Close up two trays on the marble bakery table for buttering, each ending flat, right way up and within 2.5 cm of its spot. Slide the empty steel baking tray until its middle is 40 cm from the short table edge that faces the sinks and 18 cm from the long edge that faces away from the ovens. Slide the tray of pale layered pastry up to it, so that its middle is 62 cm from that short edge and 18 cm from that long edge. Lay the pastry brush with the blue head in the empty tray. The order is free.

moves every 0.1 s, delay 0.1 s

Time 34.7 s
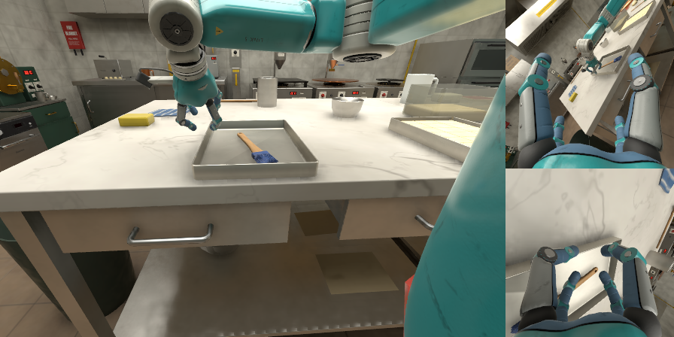C527 R471528368496580560567457561047t500470623i530500624m500530623r470500623e545488350 L418489255555506583583501445126t500573623i573500623m500427623r427500623e411535163

hold
hold
R499504499
R498511499t500505500i495500500m500495500r505500500
R499517500i494500500m500494500
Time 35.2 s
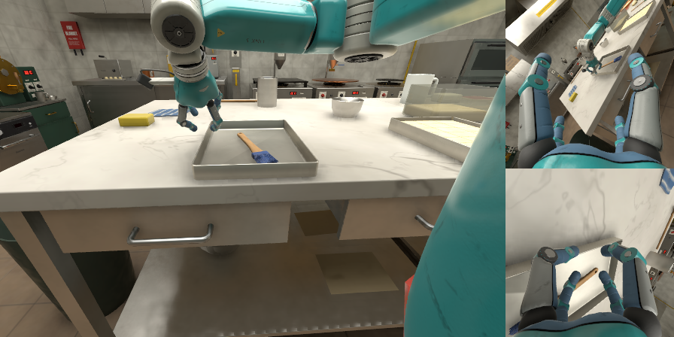C527 R471529368495580560566457562046t500470623i530500624m500529623r470500623e545488350 L418489255555507583583501445126t500573623i573500623m500427623r427500623e411535163

R500520500t500506500i494500500m500494500r506500500
R500513499t500505500i494500500m500494500r506500500
R500504499t500505500i494500500m500494500r506500500
R501500499t500505500i494500500m500494500r506500500
R501500499t500505500i494500500m500494500r506500500
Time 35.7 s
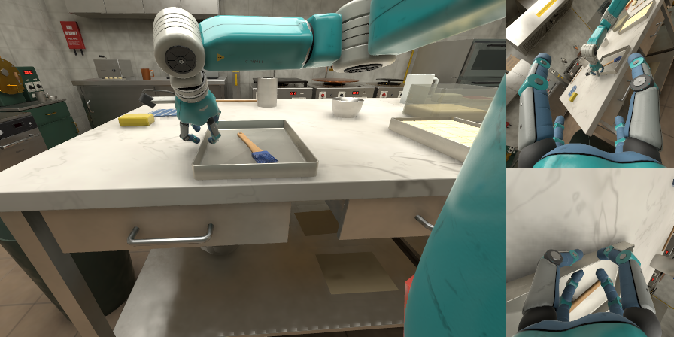C527 R470537368495580560566457562030t500478623i522500624m500522624r478500623e545492349 L418490255555507583583501445126t500573623i573500623m500427623r427500623e411535163

R501500500t500505500i494500500m500494500r506500500
R500501500t500505500i494500500m500494500r506500500
Rt500505500i494500500m500494500r506500500
R501500499t500505499i493500499m500494499r506500499
R501500499t500505499i493500499m500493499r506500499
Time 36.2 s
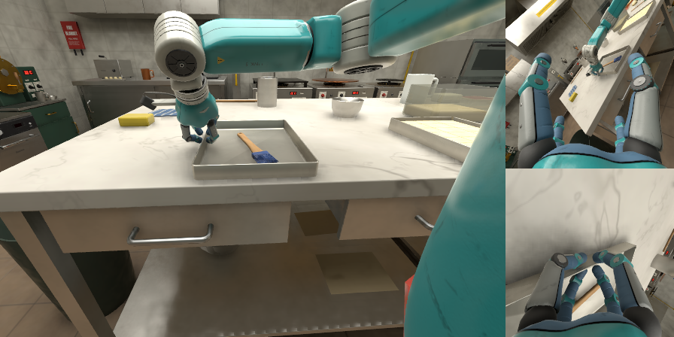C527 R470538368495580560566457562014t500486623i514500624m500514624r486500624e545492349 L418490255555507583583501445126t500573623i573500623m500427623r427500623e411535163

R500500500t500505500i494500499m500499499r501500499
R500500500i494500500
R500500499t500501499i495500498m500494497r505500498
R501501499t500507495i486500491m500483491r516500492
Rt500511492i482500487m500478487r520500488
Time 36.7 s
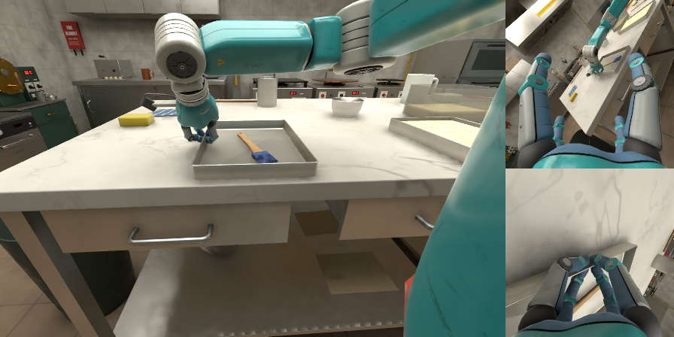C527 R470538368495580560566457562007t500491623i508500624m500511623r489500623e545493349 L418490255555507583583501445126t500573623i573500623m500427623r427500623e411535163

Rm500481489r518500490
Rr516500490
Rm500483490
Rt500509494
R500500500
R495500501
R489499501t500510494i481500487m500482489r517500490
R483500501500500500500t500512493i479500486m500479487r519500488
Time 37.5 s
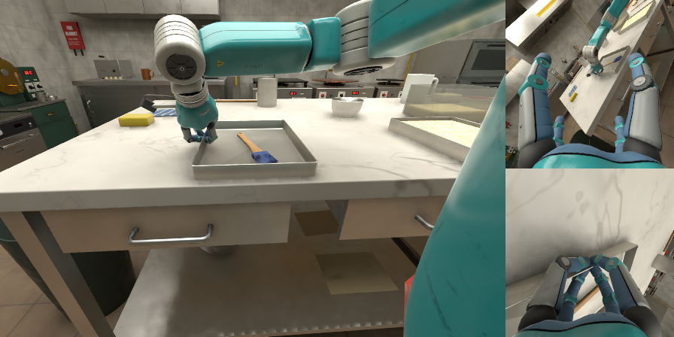C527 R469539369495580560566457562003t500492621i507500623m500508622r492500622e543493349 L418489255555507583583501445126t500573623i573500623m500427623r427500623e411535164

R479500501t500513492i477500483m500477485r521500486
R475500501t500514491i476500482m500476484r522500485
R473500501
R475500501
R478500501
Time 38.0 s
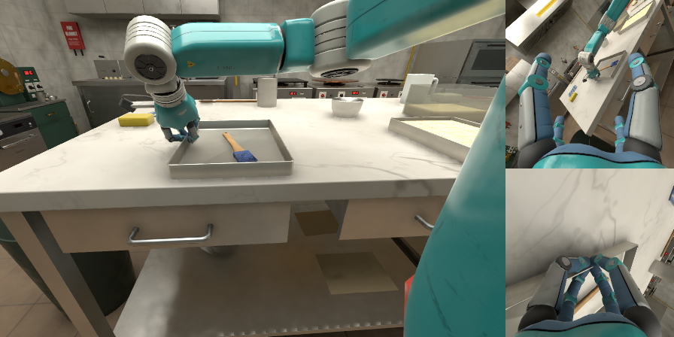C527 R458539369496580560566457561002t500493621i507500623m500508623r492500622e533494346 L418489255555507583583501445126t500573623i573500623m500427623r427500623e411535163

R483500501
R488500500
R493500500
hold
hold
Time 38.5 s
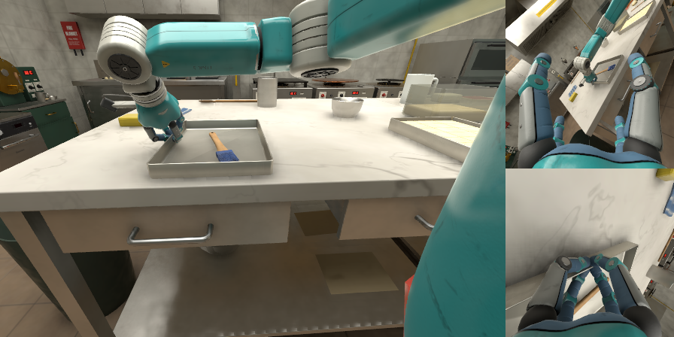C527 R451539370496580560566457561002t500493621i507500623m500508623r492500622e525493344 L418490255555507583583501445126t500573623i573500623m500427623r427500623e411535163

hold
Rt500507496i487500492m500487493r512500493
R499499499t500499500i499500500m500499500r501500500
R499498500t500498500i501500500m500501500r499500500
R499496500t500498500i502500500m500502500r497500500
R500488500t500497499i503500499m500503499r497500499
R502476499t500492500i510500499m500509499r492500500
R507463499500501500500t500482501i519500500m500518500r481500500
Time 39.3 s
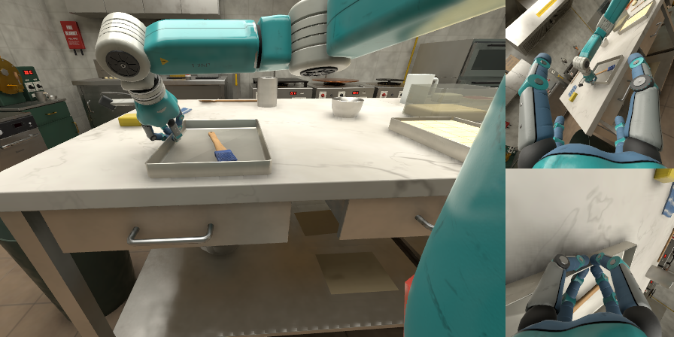C527 R450535370495580560566457562009t500489622i510500623m500511623r488500622e526491345 L418490255555507583583501445126t500573623i573500623m500427623r427500623e411535163

R515457501500503500500t500476502i525500501m500524501r476500501
R529463501500506500500t500473501i528500501m500527501r473500501e520477510
R542474501500509500500t500473500i528500500m500528500r472500500e531473512
R550485501500510500500t500473500i528500500m500529500r472500500e535479510
R552493501500511500500t500472499i529500499m500529499r471500499e538487507
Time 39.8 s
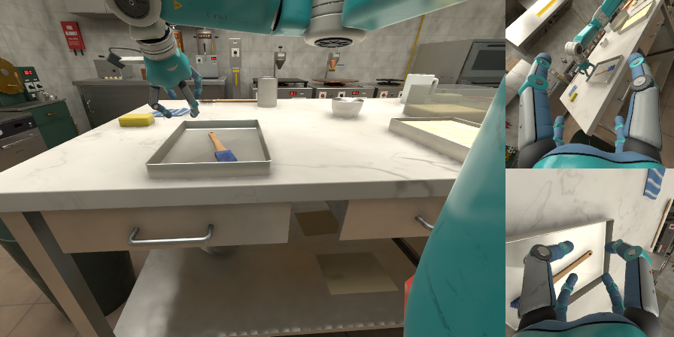C527 R462519370500580561571457556071t500457624i541500624m500540624r459500624e534481349 L418490255555506583583501445126t500573623i573500623m500427623r427500623e411535163

R553496501500511500500t500479499i523500499m500524499r477500499e540483505
R554496501500511499500t500489500e542481503
R554496501500511499500t500495500e542486500
R552496501500511500500i502500500m500501500r498500500e541489497
R553496502500511500500e540489494
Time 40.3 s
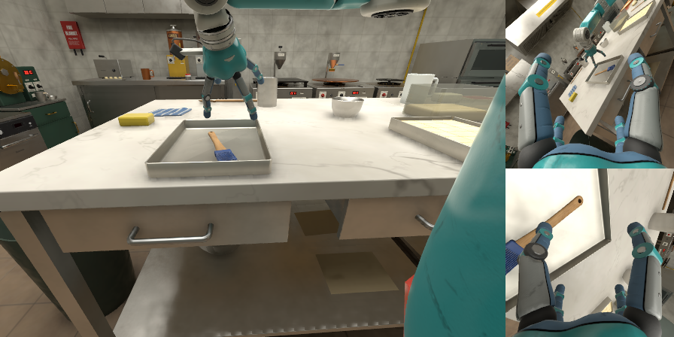C527 R495516371514579559582457539126t500427623i572500623m500573623r428500623e562470351 L418489255555506583583501445126t500573623i573500623m500427623r427500623e411535163

R553496502500511500500
R553496501500511500500t500501500
R553495501500511499500
R553496501500511499500
R553496502500511500500
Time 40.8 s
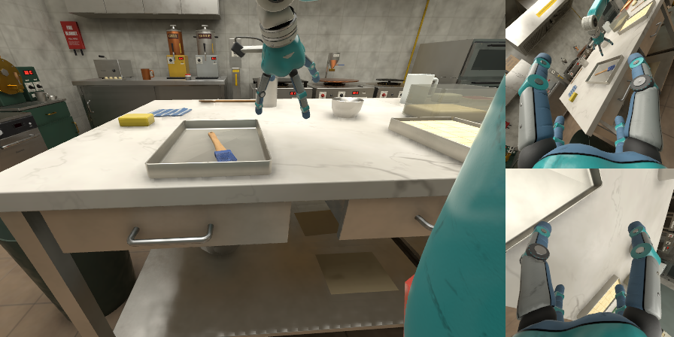C527 R521515372525579556587457523126t500427623i573500623m500573623r427500623e580464346 L418490255555506583583501445126t500573623i573500623m500427623r427500623e411535163

R553496502500511500500
R553496501500511500500
R553496501500511500500
R553496502500511500500
R553496502500511499500
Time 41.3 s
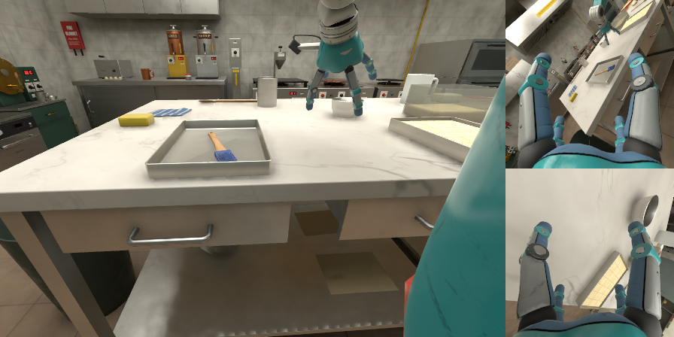C527 R551514373536579549590457504126t500428623i573500623m500573623r427500623e599450331 L418490255555506583583501445126t500573623i573500623m500427623r427500623e411535163

R553497502500511499500
R553498502500510500500
R553498502500510500500
R553498502501511500500
R553498502501511500500
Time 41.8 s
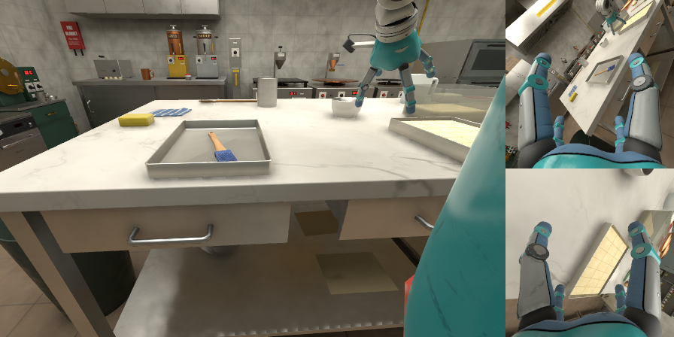C527 R580514375545579541589457486126t500428623i573500623m500573623r427500623e607437315 L418490255555506583583501445126t500573623i573500623m500427623r427500623e411535163

R553498502500510500500
R553498501500510500500
R553498502500511499500
R553498502500511499500
R553498502500511500500e504500495
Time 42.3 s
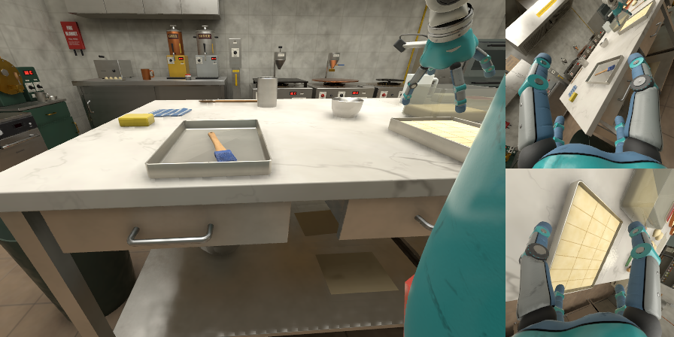C527 R609514376553579531584457468126t500428623i573500623m500573623r427500623e609431306 L418490255555506583583501445126t500573623i573500623m500427623r427500623e411535163

R553499502501511500500e504503497
R553499502501510500500
R553498502500510499500
R553498502500511499500
R553499502500511500500
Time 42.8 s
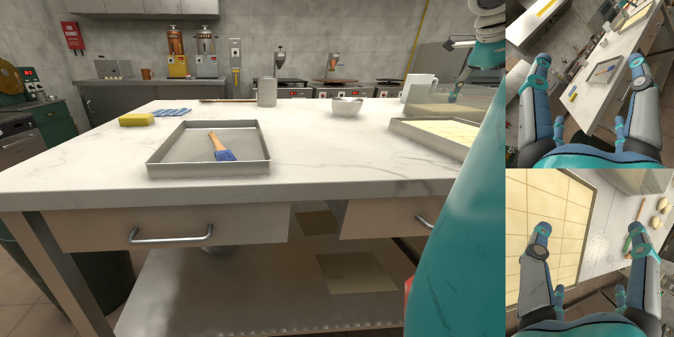C527 R639513377558579520576457451126t500428623i573500623m500573623r427500623e610432305 L418489255555506583583501445126t500573623i573500623m500427623r427500623e411535163

R553499502501510500500
R552499502501510500500
R550504501500510500500
R545510501500509499500
R530515502500506499500
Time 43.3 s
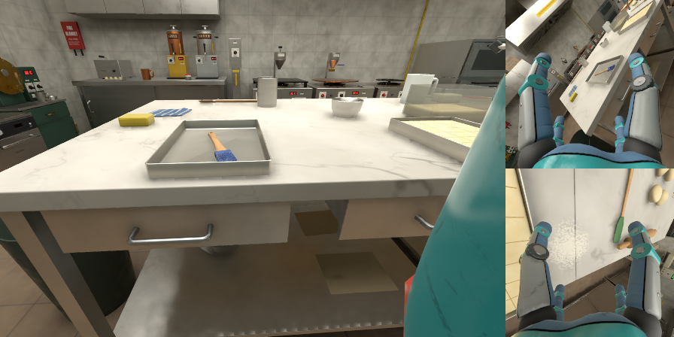C527 R668515378560579508565457437126t500428623i573500623m500573623r427500623e610440314 L418489255555506583583501445126t500573623i573500623m500427623r427500623e411535164

R514517501
R505511500
hold
hold
hold
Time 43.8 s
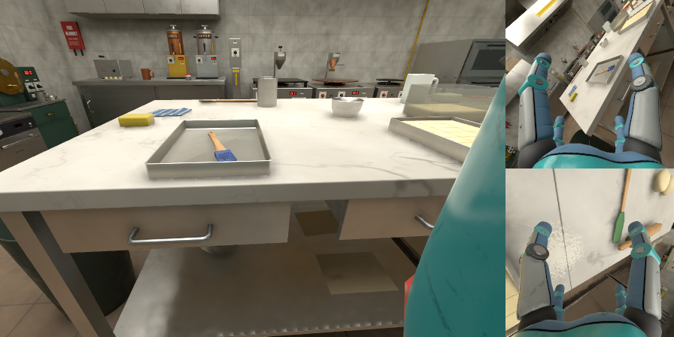C527 R676522378561579504561457434126t500428623i573500623m500573623r427500623e609447321 L418489255555507583583501445126t500573623i573500623m500427623r427500623e411535163

R495509502
R490518505
R491522505
R494521502
R497512500
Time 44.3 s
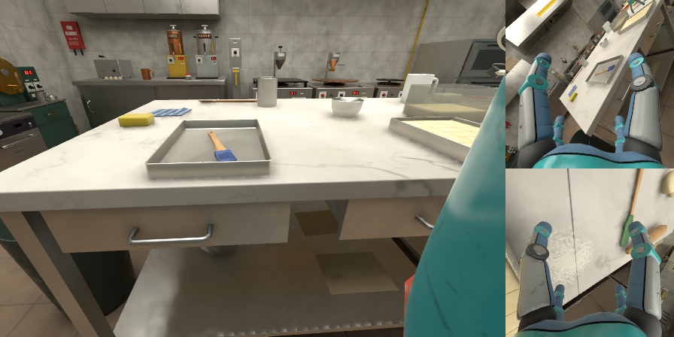C527 R673529380561579504561456434126t500428623i573500623m500573623r427500623e607450324 L418489255555507583583501445126t500573623i573500623m500427623r427500623e411535163

hold
R501499499
hold
R500499500
R496499500
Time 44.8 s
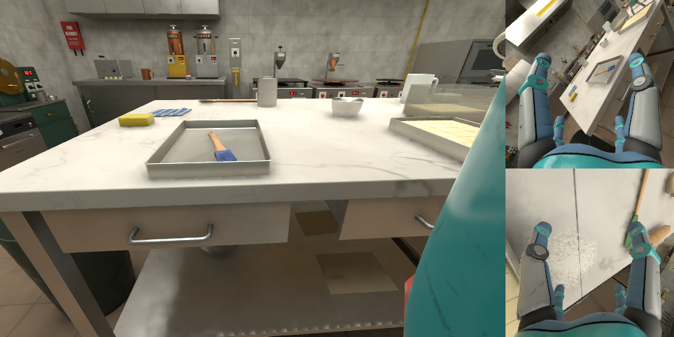C527 R672532380561579504561456433126t500428623i573500623m500573623r427500623e607451325 L418489255555507583583501445126t500573623i573500623m500427623r427500623e411535163

R491499499
R487499499
R483499499
R478500498500501500500
R474499498
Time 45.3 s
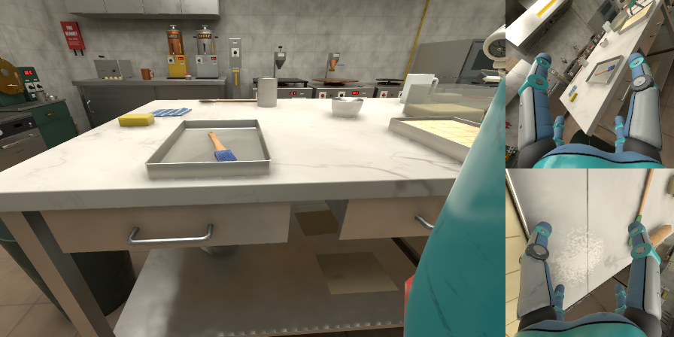C527 R665532380562579504560456433126t500428623i573500623m500573623r427500623e607449323 L418489255555507583583501445126t500573623i573500623m500427623r427500623e411535163

R468500499
R465501499t500498499e504495492
R464501499r497500499
R463501499
R464501499500500501500t500498499r496500498
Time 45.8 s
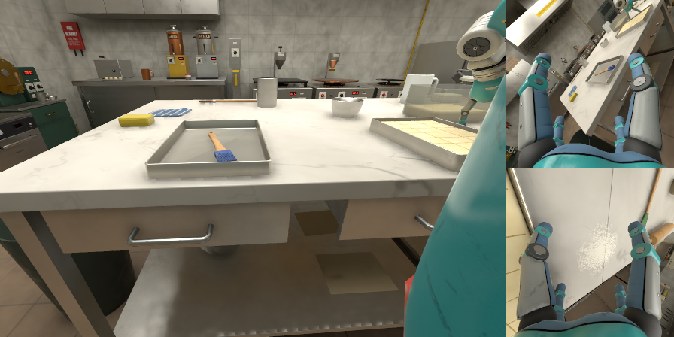C527 R649531379562578504560456433126t500428623i573500623m500573623r430500624e609445320 L418490255555507583583501445126t500573623i573500623m500427623r427500623e411535164

R464502499t500497499r495500498
R463502498
R463502498r494500497
R463502499r493500497
R463502499
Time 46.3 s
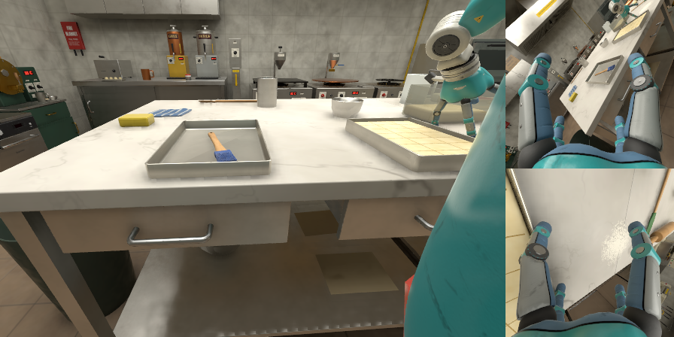C527 R630531378562578505560456433126t500427623i573500623m500573623r430500624e609444319 L418490255555506583583501445126t500573623i573500623m500427623r427500623e411535164

R463502499r493500497
R464502499r493500497
R468502498r493500497
R473502498
R483502499
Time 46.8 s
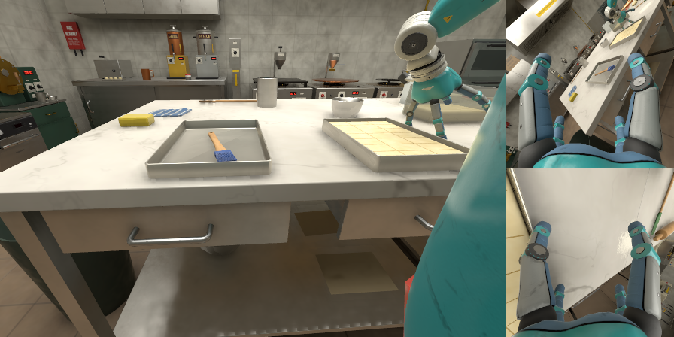C527 R613531377562578505560457433126t500427623i573500623m500573623r427500623e607446322 L418490255555507583583501445126t500573623i573500623m500427623r427500623e411535163

hold
R497501500
hold
R498501500
R492501500
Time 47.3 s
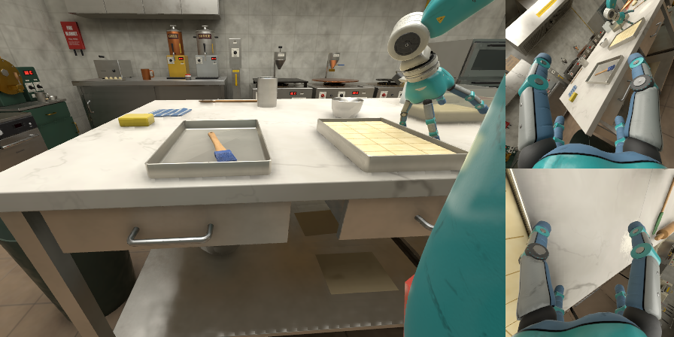C527 R611531377562578505560457433126t500426623i573500623m500573623r425500622e606446323 L418490255555507583583501445126t500573623i573500623m500427623r427500623e411535163

R484501500r497500499
R475501500t500499500r497500499
R469502500
R466502501t500498499
R466502501r494500497
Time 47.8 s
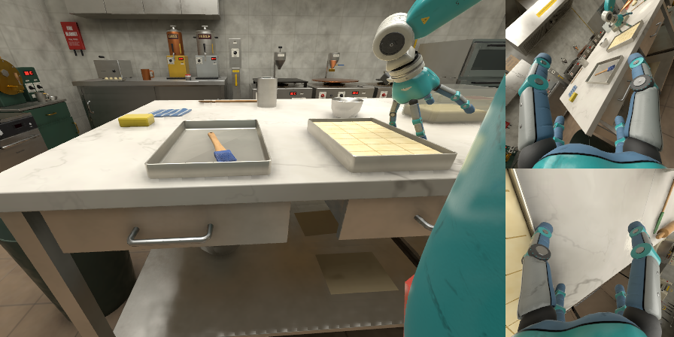C527 R601531377562578505560456433126t500429624i573500623m500573623r429500624e605448326 L418489255555507583583501445126t500573623i573500623m500427623r427500623e411535164

R467502500
R466502500t500496498r493500496
R466502500r492500496
R469502499r493500496
R470502499
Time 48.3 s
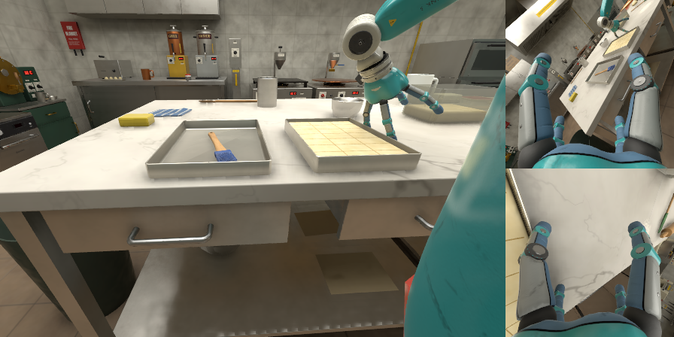C527 R585531377562578505560457433126t500427623i573500623m500573623r428500623e600453332 L418490255555507583583501445126t500573623i573500623m500427623r427500623e411535163

R470502500499500501500
R471502500
R474501500
R480501499
R485501499r496500498
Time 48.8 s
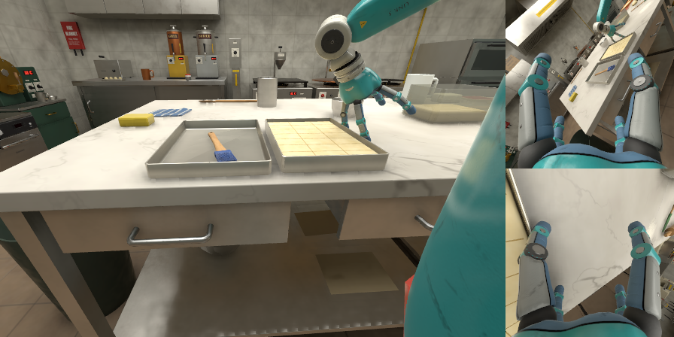C527 R571531377561579505561457433126t500427623i573500623m500573623r426500622e594457338 L418490255555507583583501445126t500573623i573500623m500427623r427500623e411535163

R490501499r496500499
hold
Rt500499500r497500499
hold
R499500500r499500499
R502493500r499500500
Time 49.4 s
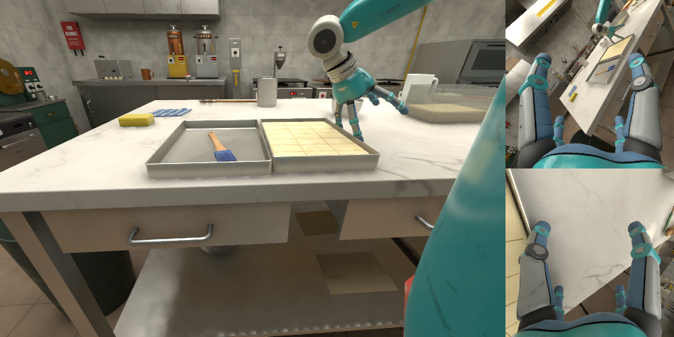C527 R568531377561579505561457433126t500426623i573500623m500573623r425500622e592459339 L418490255555507583583501445126t500573623i573500623m500427623r427500623e411535163

R505484500r499500500
R507471499t500501500r502500501
R507461498r504500501
R504456492
R500455484
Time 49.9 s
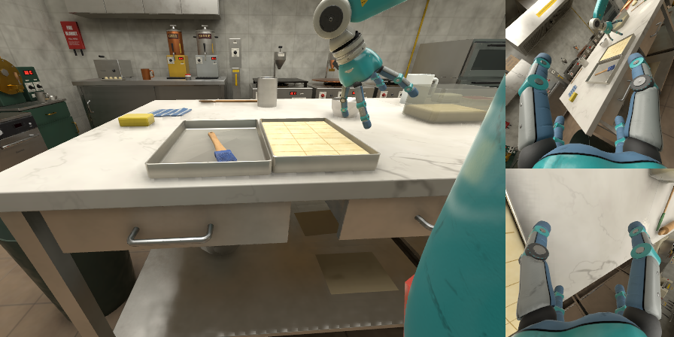C527 R571517376561579505561457433126t500427623i573500623m500573623r427500623e597453334 L418490255555507583583501445126t500573623i573500623m500427623r427500623e411535163

R498459476
R497466472
R498476478
R499486487
R500491491
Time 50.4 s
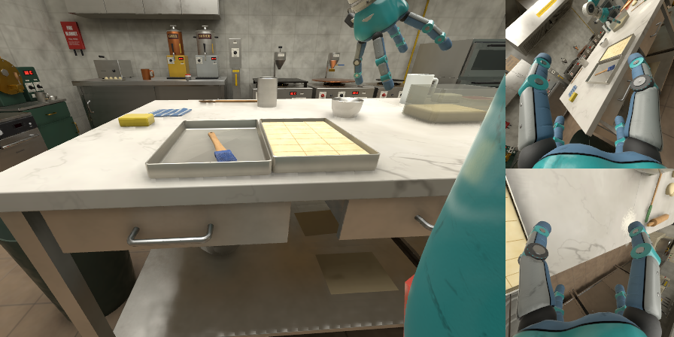C527 R570500365561579505561457433126t500427623i573500623m500573623r427500623e601448329 L418490255555506583583501445126t500573623i573500623m500427623r427500623e411535164

R500492492e500493496
R500494495
R500497497
hold
hold
